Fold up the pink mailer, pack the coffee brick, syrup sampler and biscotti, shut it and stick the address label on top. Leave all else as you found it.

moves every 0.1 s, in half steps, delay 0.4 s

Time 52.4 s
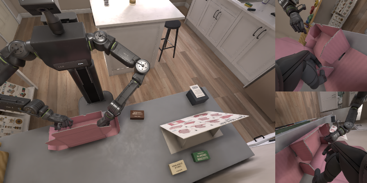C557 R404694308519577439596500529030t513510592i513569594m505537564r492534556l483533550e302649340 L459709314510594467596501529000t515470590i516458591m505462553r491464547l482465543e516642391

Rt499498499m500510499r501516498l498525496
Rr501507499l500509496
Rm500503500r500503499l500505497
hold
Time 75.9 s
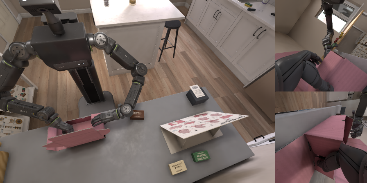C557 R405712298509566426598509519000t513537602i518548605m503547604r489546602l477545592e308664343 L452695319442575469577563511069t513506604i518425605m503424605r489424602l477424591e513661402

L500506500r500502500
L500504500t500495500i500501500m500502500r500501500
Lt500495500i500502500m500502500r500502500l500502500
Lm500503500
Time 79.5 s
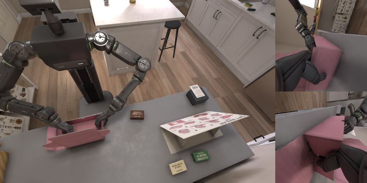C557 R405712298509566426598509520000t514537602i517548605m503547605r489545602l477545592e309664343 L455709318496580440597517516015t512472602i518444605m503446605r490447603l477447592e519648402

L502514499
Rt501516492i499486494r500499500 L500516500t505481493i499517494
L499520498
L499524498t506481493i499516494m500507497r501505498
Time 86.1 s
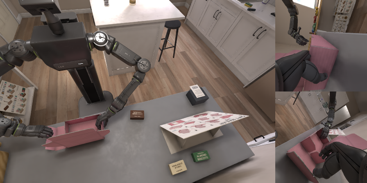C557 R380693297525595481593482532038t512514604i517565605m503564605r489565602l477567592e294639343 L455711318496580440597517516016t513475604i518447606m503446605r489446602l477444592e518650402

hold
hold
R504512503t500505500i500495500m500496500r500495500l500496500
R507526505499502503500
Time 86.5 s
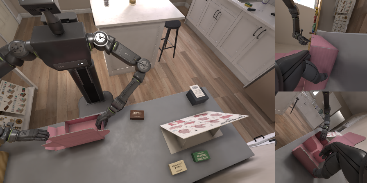C557 R376695296531595492591473532038t512514604i517565605m503564605r489565602l477567592e295642343 L455711318495580440597517516016t513475604i518447606m503446605r489446602l477444592e518650402

R511536508498504505500t500505500i500495500m500496500r500495500l500496500
R511538508498504505500i500499500m501500500l500497500e508506494
R511538508498504505500t501510498i500495499m500498500
R509536509t501500500i500499500m500500501l500498500
R505526506499502503500t501508498i500495499m500497499
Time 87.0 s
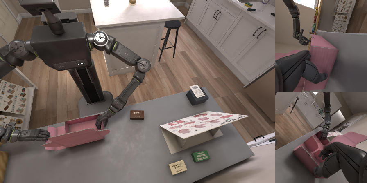C557 R377698296531595492591473531030t513518604i517561605m503561605r489561602l477564592e296642343 L455711318496580440597517516016t513475604i518447606m503446605r489446602l477444592e518650402

Rt499496501i500501500m500499500
Rt499497501
Rt499498502i500500501m500499501r500497500l500498500
Rt500503501i500497501m500496501r500495500l500495500
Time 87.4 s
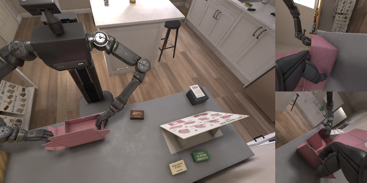C557 R379704297528596490592476530023t513523604i517557605m503560605r489559602l477561592e297644342 L455711318495580440597517516016t513475604i518447606m503446605r489446602l477444592e518650402

Rt500505500m500495500r500495500
Rt500506500i500495500m500494500r500494500l500495500
Rt500506500i500494500m500494500r500494500l500495500
Rt500505500i500494500m500495500r500494500l500494500
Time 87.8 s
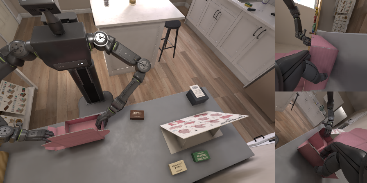C557 R379705297527596490593477529024t513521605i517557605m503558605r489558602l477560592e297644342 L455711318496580440597517516016t513475604i518447606m503446605r489446602l477444592e518650402

Rt500506500i500494500m500494500r500494500l500494500
Rt500506500i500493500m500494500r500494500l500494500
Rt500505500i500493500m500494500r500494500l500494500
Rm500494499l500495500
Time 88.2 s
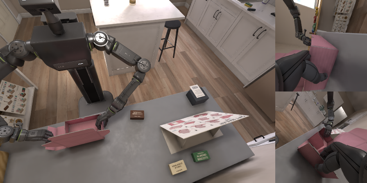C557 R379705297527596490593477529011t513528605i517551606m503552606r489551602l477553592e297644342 L455711318496580440597517516016t513475604i518447606m503446605r489446602l477444592e518650402

Rt501510496i500494497m500498498r500495500l500494500
Rt502519492i499492496m500498498
R503498501499500503500t503527486i499490494m500497497
R508484503497502508500t503526487r501495498
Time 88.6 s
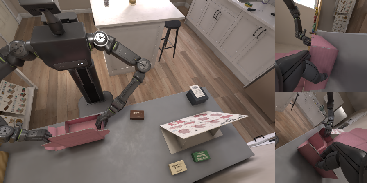C557 R379705297527596490593477529001t513532605i518545606m503545606r489544603l476546592e297644342 L455711318496580440597517516016t513475604i518447606m503446605r489446602l477444592e518650402

R513470504495504516500t503526488i499487494m501495498r501494497l501498499
R519460506493504522500r502493497
R523458506493504522500
R526458507493504522500
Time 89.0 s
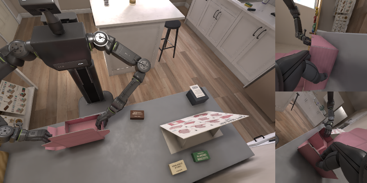C557 R379705297526596490593477530000t513533605i517544606m503544604r489543604l476542592e297644342 L455711318496580440597517516016t513475604i518447606m503446605r489446602l477444592e518650402

R529458508493506522500
R531462509493506522500t503527488i502489496m500497499
R535464511493506522500
R538468512493506522500
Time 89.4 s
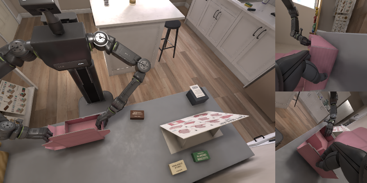C557 R382699298515598486595490529000t513532605i514542605m504543604r490542603l476541592e298640340 L455711318495580440597518516016t513475604i518447606m503446605r489446602l477444592e518650402

R540472513493506522500
R542474512495506521500e541480465
R540478513494504519500e542480467
R530484509496504513500e533486476
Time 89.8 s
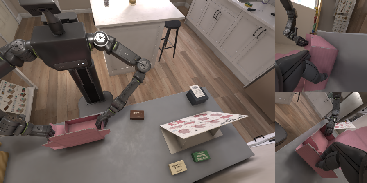C557 R386693299501598482596504526000t513532605i515542605m504543605r490542604l476542592e301637336 L455711318495580440597518516016t513475604i518447606m503446605r489446602l477444592e518650402

R513492504t502521491i501492496m500498499r500495497l500498499
R495506498t500508498i501498499m500499500r500498499l500499500
R479518495t500499500i500501500m500501500r500501500l500501500
R471524492t500499500i499501500m500502500r501501500
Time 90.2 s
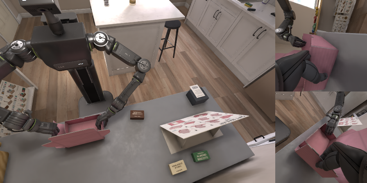C557 R393689301488597479596517524000t513532605i515542605m504543605r490542604l476542592e307634330 L455711318495580440597518516016t513475604i518447606m503446605r489446602l477444592e518650402

R469526493t500499499i499502500r501502500l500502500
R474522493503498492500t500499499i499503500m500503500r501503500l501500499
R480516497505496484500t500496499i499507500m500506500r501507500l500506500
R487510500509494473500t500490499i500513500m500511500r500512499l501511500
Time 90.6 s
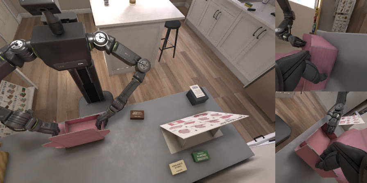C557 R392690301486597478596519523001t512530606i516543605m504544605r489543604l476543593e309634330 L455711318495580440597517516016t513475604i518447606m503446605r489446602l477444592e518650402

R489506501511494465500t500487499i501514500m500514500r500514499l500519500
R494504501513494460500t500485499i502517500m500516500r499516499l499516500
R495500498512492458500t500484500i502519500m500517500r499517499l499519500
R495502498511492456500t500483500i502520500m500519500r499520499l499518498
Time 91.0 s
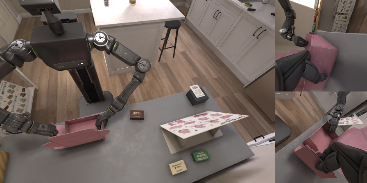C557 R388694300492598480596513524008t512527605i515547605m504548605r490548604l477546592e305635332 L455711318496580440597517516016t513475604i518447606m503446605r489446602l477444592e518650402

R496502500511492456500t501484501i501518500m499519500r500518500l500517496
R496502502513494455500t501484499i501515500m499519500r500519500l501513495
R496502500514494457500t500488499i500510500r500513500
R496504500512492458500i500506499l500506497
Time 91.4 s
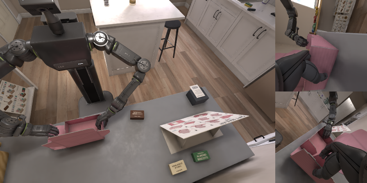C557 R387694300516598487595488529045t512509604i517568605m504567605r490567602l476569593e300638337 L455711318496580440597517516016t513475604i518447606m503446605r489446602l477444592e518650402

R496504502512492458500i500503499l500505497
R496504502511492456500
R499504503512494458500
R499504503509496470500
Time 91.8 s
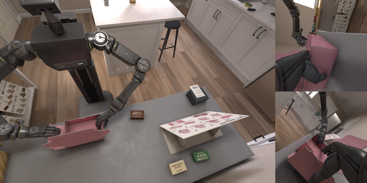C557 R387694301541591495587462531080t513492604i518587605m503588605r489589602l477584588e298644341 L455711318496580440597517516016t513475604i518447606m503446605r489446602l477444592e518650402

hold
R501500502502498495500
hold
hold
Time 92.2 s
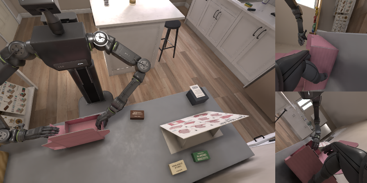C557 R387695301562578503574440531080t512490603i518589604m503589605r489590602l477586587e299651344 L455711318496580440597517516016t513475604i518447606m503446605r489446602l477444592e518650402

R500500500
hold
R500510500
R499528498e512526505
R502542499e518540509
R508544503e522546511
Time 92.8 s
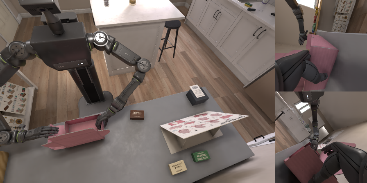C557 R387695301566575505571436531080t512490603i518589604m503589605r489590602l477586587e300653344 L455711318496580440597517516016t513475604i518447606m503446605r489446602l477444592e518650402

R517534507e520538508
R527518509
R532498510
R532480510
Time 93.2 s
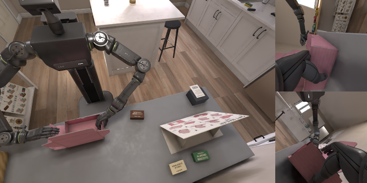C557 R387698301566575505571436531080t512490603i518589604m503589605r489590602l477586587e301657344 L455711318496580440597517516016t513475604i518447606m503446605r489446602l477444592e518650402

R532468510
R535462511
R540464513
R543470514
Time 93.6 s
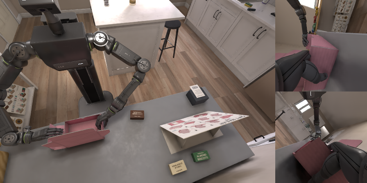C557 R391702302566575505571436531080t512489603i518589604m503589605r489590602l477586587e304662345 L455711318496580440597517516016t513475604i518447606m503446605r489446602l477444592e518650402

R546478515t501503501
R549482515
R540488513t501504501
R525494509
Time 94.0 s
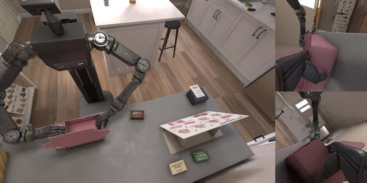C557 R397697303565576504571437531080t512488603i518589604m503589605r489590602l477586587e304660344 L455711318496580440597517516016t513475604i518447606m503446605r489446602l477444592e518650402

hold
Rt500504501
hold
hold
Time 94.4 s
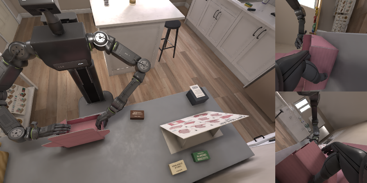C557 R404694305565576505571437531080t513488603i518589604m503589605r489590602l477586587e307661343 L455711318496580440597517516016t513475604i518447606m503446605r489446602l477444592e518650402

Rt501504501
hold
Rt501504501
hold
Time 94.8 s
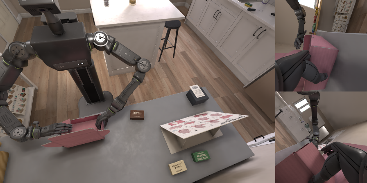C557 R405693306566575505571437531080t512489603i518589604m503589605r489590602l477587586e307661342 L455711318496580440597517516016t513475604i518447606m503446605r489446602l477444592e518650402

hold
Rt501503500
hold
hold
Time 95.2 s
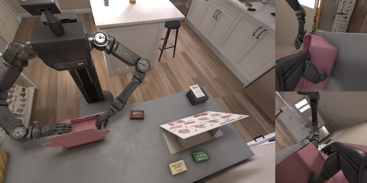C557 R405693306566575505571436531080t512491603i518589604m503589605r489590602l477587586e307661342 L455711318496580440597517516016t513475604i518447606m503446605r489446602l477444592e518650402

hold
hold
hold
hold
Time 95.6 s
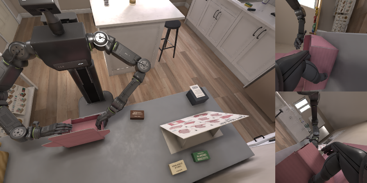C557 R405693306566575505571436531080t513492603i518589604m503589605r489590602l477587586e307661342 L455711318496580440597517516016t513475604i518447606m503446605r489446602l477444592e518650402

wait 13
R500502500t500508503i500497501m500497500r500497500l500497501
R497504499t500507502i500492501m500491500r500492500l500493504
R496506497t500506502i500488501m500488500r500489500l500490505e501496497
R496506497t500502500i500490500m500488500r500489500l499489504
R496508497m500489500r500489500l500496502
R495508498i500494499m500495500r500496500l500496501
R495508498i500497500m500496500r500496500
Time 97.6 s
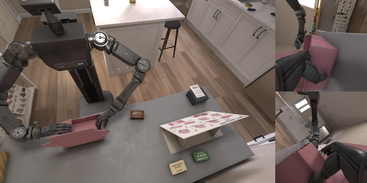C557 R405694306566575505571436531078t513494604i518586605m503586605r489587602l477583588e307661342 L455711318496580440597517516016t513475604i518447606m503446605r489446602l477444592e518650402

R495508498i500496500r500497500
R496508497t500509501r500494500l500496500
R497508499499500503500t500510501m500499500
R500508500496502513500t500511501i500498500m500498500r500496500l500496500
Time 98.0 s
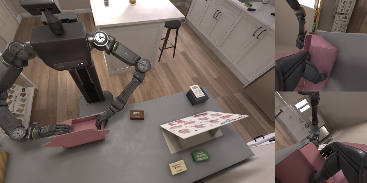C557 R404695305566575505571436531065t513496604i518575605m503572605r489574602l477575592e307661342 L455711318496580440597517516016t513475604i518447606m503446605r489446602l477444592e518650402

R505508502492504524500t500508501i500497500m500497500r500497500
R510508502489508535500t500507500m500497500r500497500l500498500
R513508503487508540500t500506500i500496500m500497500r500497500l500497500
R513508503486508543500m500497500r500497500
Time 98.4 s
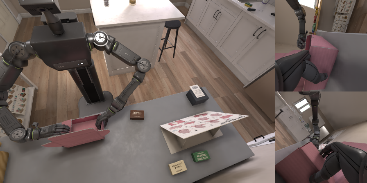C557 R403696305565575505571437531059t513500605i517571605m503571605r489569602l477570592e307661343 L455711318496580440597517516016t513475604i518447606m503446605r489446602l477444592e518650402

R510510502487508545500t500505500i500496500m500496500r500497500l500497500
R510512502487508545500t501506500i500495500m500496500r500496500l500496500e517452464
R507516501487508545500m500496499r500496500e524456463
R504520500487508540500t501506499i500495499m500496499r500496500l499496500e526466468
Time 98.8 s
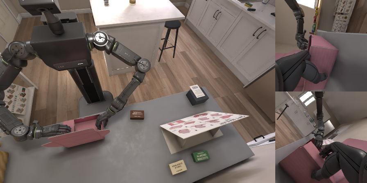C557 R404698305551586498582452531049t512507605i518569605m503568605r489566602l477568592e307657340 L455711318496580440597517516016t513475604i518447606m503446605r489446602l477444592e518650402

R499524498489508535500t500507499i500495499m500496499r500496500l499496500e526478475
R496522497492506524500t500507499i500495499m500496500r500496500l500495500
R494520497i500495500m500496500r500496500l500496500
R492516497496500502500t500505499i500496500m500496500r500496500l500496500
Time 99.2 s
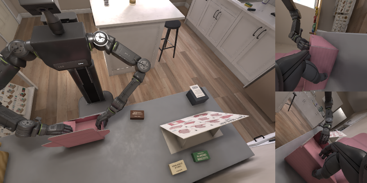C557 R405701305526596490593478530041t512510605i518565606m503564605r489562602l477563592e309649334 L455711318496580440597517516016t513475604i518447606m503446605r489446602l477444592e518650402

R490516498494500497500t500505499i500496500m500496500r500496500l500497500
R490514498482498491500i500496500m500496500l500497500
R487514497470498486500t500504500i500496500m500496500r500497500l500497500
R487514497461498482500i500496500m500496500r500497500l500497500
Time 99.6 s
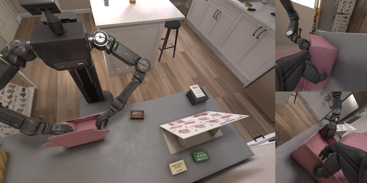C557 R404705304510598485596495527031t513516604i518560605m503559604r489557602l477558592e312646331 L455711318496580440597517516016t513475604i518447606m503446605r489446602l477444592e518650402

R487514497460498480500t500503500i500496499r500498499
R487514497465496480500t500503500i500495499r500497499
R492510497477496485500t501503500i500494499m500496499
Rt501504499i499493499m500495499
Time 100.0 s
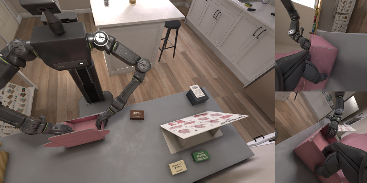C557 R403707304514596476596493528024t513520603i518558605m503556605r489554603l477555592e309647333 L455711318496580440597517516016t513475604i518447606m503446605r489446602l477444592e518650402

R494506497t501504499
Rt500505498i499492498r501497499
Ri500491498m501495498
R499500498500500500500t500506499m501494498r501496499 L499500498500500500500
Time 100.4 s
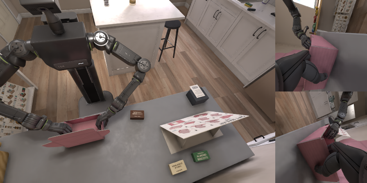C557 R402708303525587458594489532021t513524603i518559605m503556606r489553603l477553592e304649338 L455711318496580440597517516016t513475604i518447606m503446605r489446602l477444592e518650402

Rt501506499i500490498
Rt501510498i500488498m500492498l500499500
Rt501514496i500488497m500492498l500496500
R496500502t502516495i499488497m500492498 L499502503
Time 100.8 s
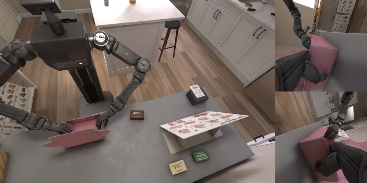C557 R402708303527586456594488533018t513526603i517558605m503556606r490553603l477553592e304649338 L455711318496580440597517516016t513475604i518447606m503446605r489446602l477444592e518650402

Rt502517494i499487496m500491497l500496500
Rt502518494i499486496r500497499
R498502501t502515495i500488497m500492497r500498499l500498500
R496504500496500497500t501510497i500491498m500493498 L500510504496500497500
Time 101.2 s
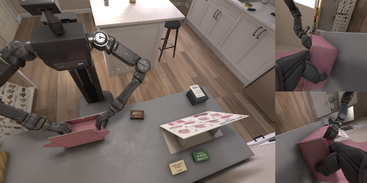C557 R402708303527586456594488533016t513525603i518555605m503553605r490551602l477551592e304649338 L455711318496581441597517517016t513475604i518447606m503446605r489446602l477444592e518650402

R494508501493498495500t501506498i500493498m500495498r500499500 L500518504494500497500
R494510501487496489500t501503500i500494499m500495499r499500500 L499518507
R494512501485494485500t501501500i500495499m501496499
R496510500489496488500t502504499i499494498m501495498r500499500 L500518504
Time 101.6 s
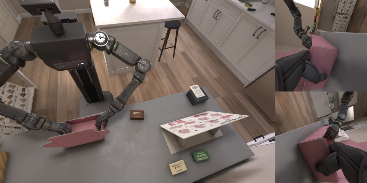C557 R402708303527586456594488533015t513525603i518554606m503552606r490550602l477548592e304649338 L455711318496580441597517517016t513475604i518447606m503446605r489446602l477444592e518649402

Rt503515495i499488496m501492497r501498499
R497506499t504526489i499482494m501489495r501496499
Rt504528487i499481493m501488495l501498499
Rt504528487i499481493m500488495l502496499
